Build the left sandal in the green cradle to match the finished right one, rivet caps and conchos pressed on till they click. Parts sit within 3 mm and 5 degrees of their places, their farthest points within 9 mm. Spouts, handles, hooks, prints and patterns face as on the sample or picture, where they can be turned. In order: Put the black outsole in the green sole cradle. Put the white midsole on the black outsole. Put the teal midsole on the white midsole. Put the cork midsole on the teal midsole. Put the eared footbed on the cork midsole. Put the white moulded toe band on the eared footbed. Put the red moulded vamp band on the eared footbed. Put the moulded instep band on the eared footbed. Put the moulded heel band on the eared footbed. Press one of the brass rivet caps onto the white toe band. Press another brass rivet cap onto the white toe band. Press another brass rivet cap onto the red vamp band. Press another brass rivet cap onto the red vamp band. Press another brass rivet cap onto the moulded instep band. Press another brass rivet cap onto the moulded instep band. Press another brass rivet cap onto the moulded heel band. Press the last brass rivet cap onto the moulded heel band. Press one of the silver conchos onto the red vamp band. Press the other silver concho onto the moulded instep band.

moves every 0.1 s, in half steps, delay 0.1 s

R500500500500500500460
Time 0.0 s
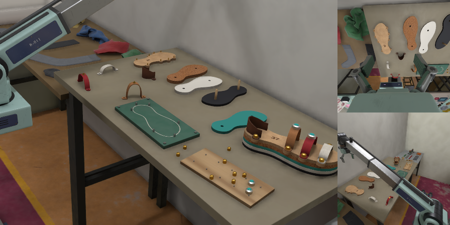C529 R523613736500600500561500421096e505567722

R502504494500502500460
R508510484500508500460
R518526460500518500460
R527540436500528500471
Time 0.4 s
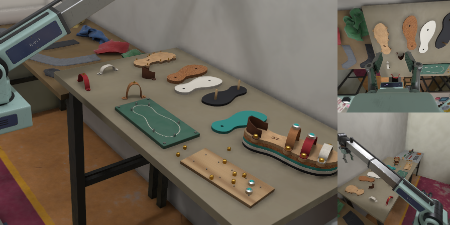C529 R524614734500600500559500419049e505567721

R537556414500538500500
R543564397500544500500
R545568391500548500500
R547568387500550500500
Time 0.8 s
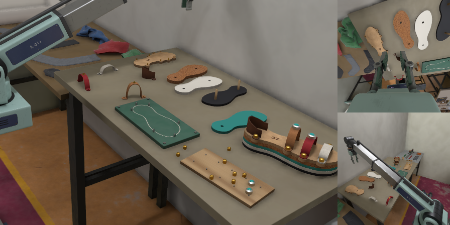C529 R530623720500600500540500408032e509575710

R547570387500550500500
R547570389500550500500
R547570389500550500500
R547570389498550500500
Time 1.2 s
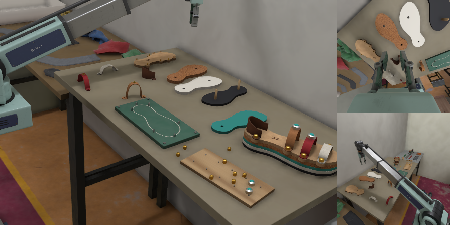C529 R538635700500600500511500401032e516586692

R547570389498548500500
R547572389500548500500
R545572389500548500500
R547572389500550500500
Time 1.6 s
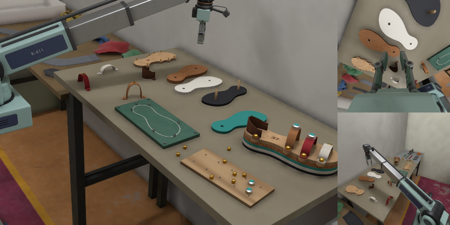C529 R546647682500600500482500402032e523597675

R545572389500550500500
R547574391500548500500
R545576391500548500500
R545576393498546500500
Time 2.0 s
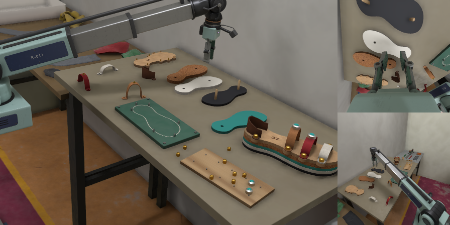C529 R553658665500600500457500410032e530608658

R541576402498544500500
R535570416498538500500
R525560438500528500500
R516544462500518498500
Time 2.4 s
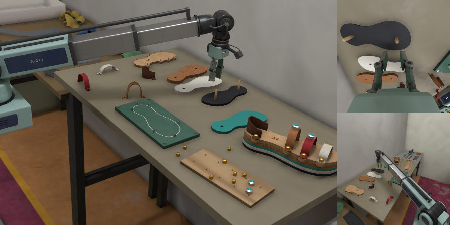C529 R561673646499600500433499426032e536620643

R508528480
R504514492
hold
hold
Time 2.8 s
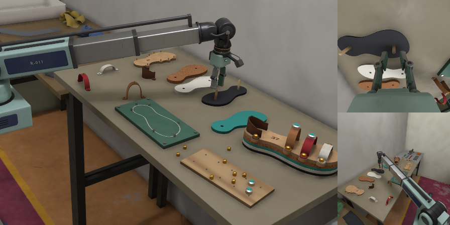C529 R562678642500600500429500430032e538625639

hold
R500510500
R500522500
R500540500500500502500
R500550500
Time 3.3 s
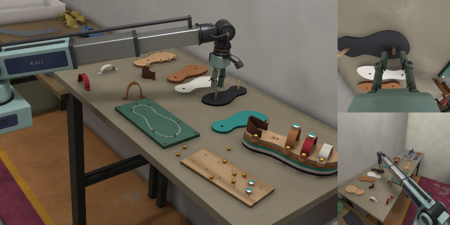C529 R562680642500600500429500429032e538626639

R500552500
R500546500
R500534500
R500524500
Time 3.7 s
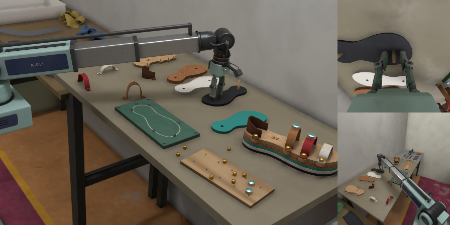C529 R563688642499600500429499429032e538634639

hold
hold
hold
R500500500500500500468
hold
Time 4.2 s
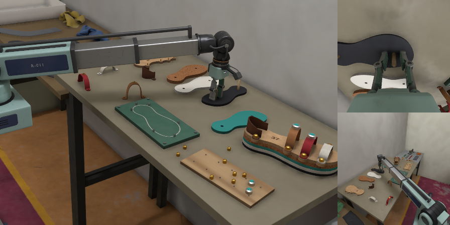C529 R563690642499600500429500429032e538636639

hold
hold
hold
hold
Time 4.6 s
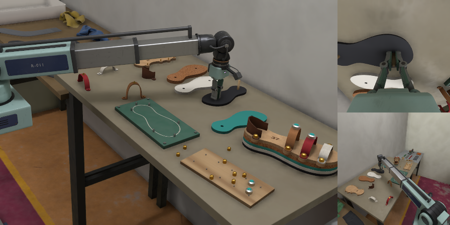C529 R563690642499600500429499429009e538636639

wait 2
R498488496500498500500
R492478490500494500500
R478466470500482498500
R461462448500468498500
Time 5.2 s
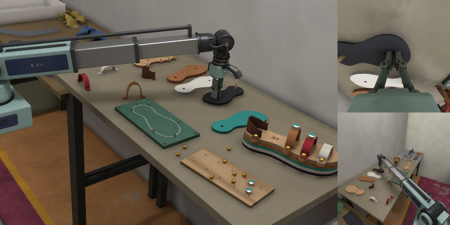C529 R562688641499600500431499428008e538635638

R443464425502454498500
R431468409502444500500
R423474401500438500500
R423480399500436500500
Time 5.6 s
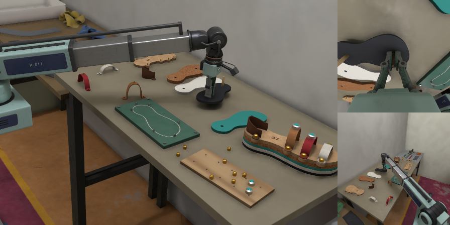C529 R552682629500600501453500412007e529630628

R423484397498436500500
R423486397500436500500
R421488397500436500500
R421490397500436500500
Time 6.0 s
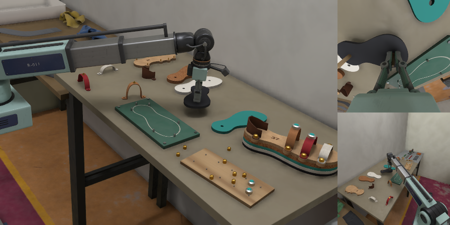C529 R539680611500600500489500401007e516628613

R423490397500434500500
R423492397500434500500
R423496399500436500500
R425500403500438500500
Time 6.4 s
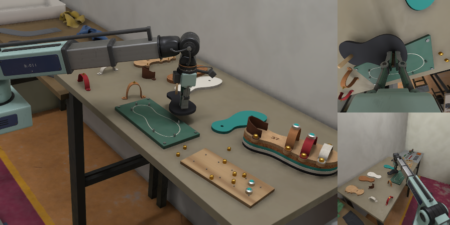C529 R526678593500600500528500404006e503627597

R435506415500446500500
R447512431498456500500
R463518452498470500500
R478518472500482500500
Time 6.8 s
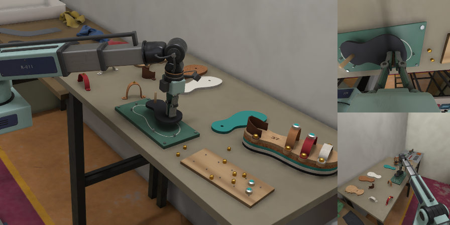C529 R515680579500600500555500417006e491628584

R490514486
hold
hold
hold
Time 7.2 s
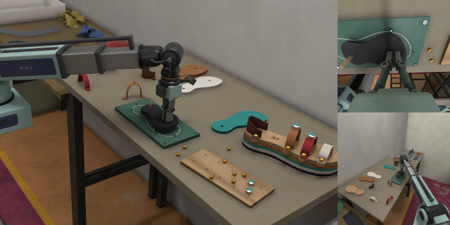C529 R513682577500600500560500420006e488630581

R502504502500498502500
R502510504
R502518504
R500522502
R500522500
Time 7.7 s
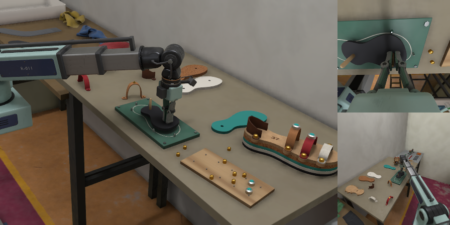C529 R513684577500600500561500420006e489631582

R500520500
R500514500
hold
hold
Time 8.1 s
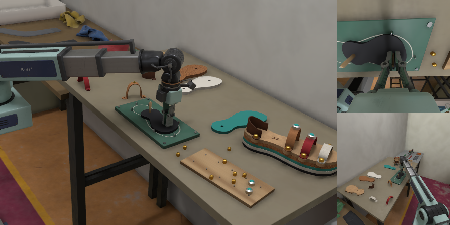C529 R513687577500600500561500420006e489634582

R500500500
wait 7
R500500500500500500516
hold
hold
hold
R500498500
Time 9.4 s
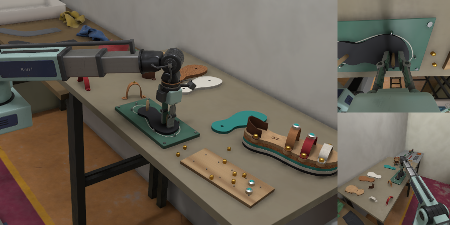C529 R513687577500600500561500420022e489634582

R500488500
R500474500
R500456500
R500440502
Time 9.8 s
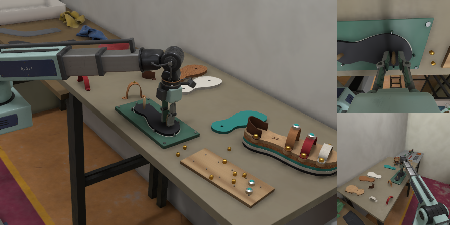C529 R513684577500600500561500420022e489633582

R502428506
R504422518
R515428548
R523440580498500500540
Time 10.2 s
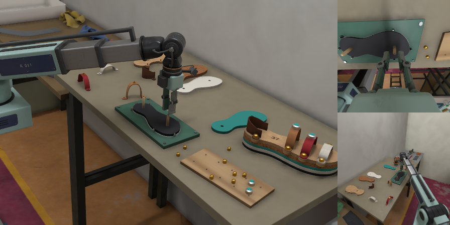C529 R513674578500600500561500420022e490623582

R531464608500498500540
R533484622500498500540
R533502626500498500540
R535512628500498500540
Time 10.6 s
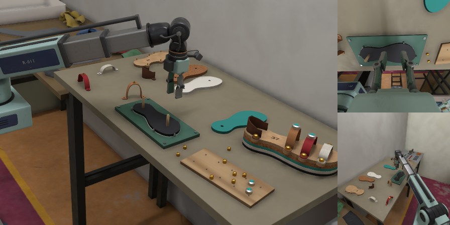C529 R519666597500600500561500421047e494616596

R535520628
R535524626
R535526624502498500500
R533528624
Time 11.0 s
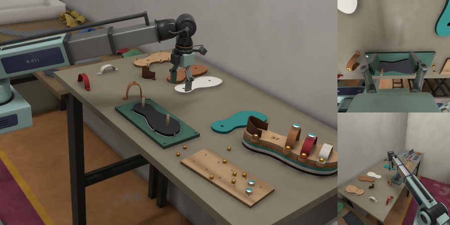C529 R525669618500600499562500421075e500618615

R533532624
R533534624
R533534624500498500500
R535536622
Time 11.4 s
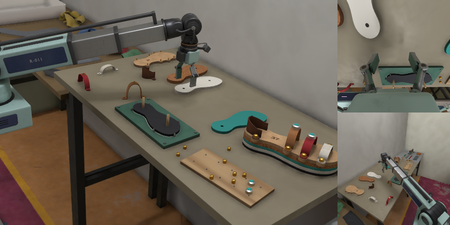C529 R530675639499600499563500422075e506623633

R533540622
R533542616502498500500
R529544604
R523542586
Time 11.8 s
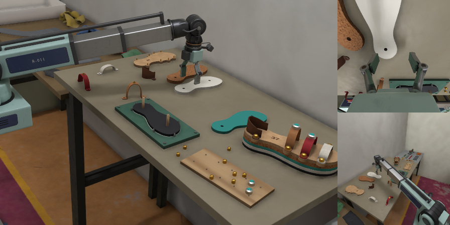C529 R536681660499600499563500423075e512628652

R515536558
R508528532
R504518514
hold
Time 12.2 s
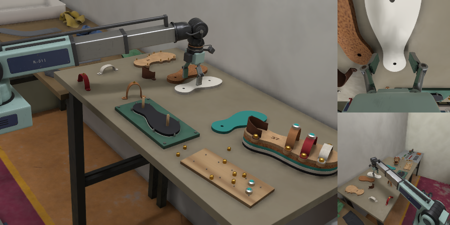C529 R539688670499600500564500423075e515634662

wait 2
R500500498
R500506498
R500514498500500498500
R500524498
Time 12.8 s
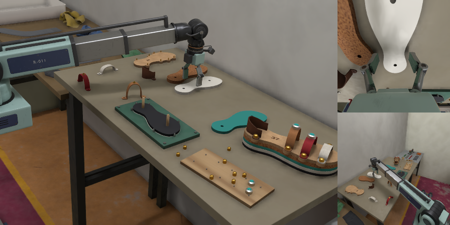C529 R539688670499600500564500423075e516635662

R500528500
R500526500
R500520500
hold
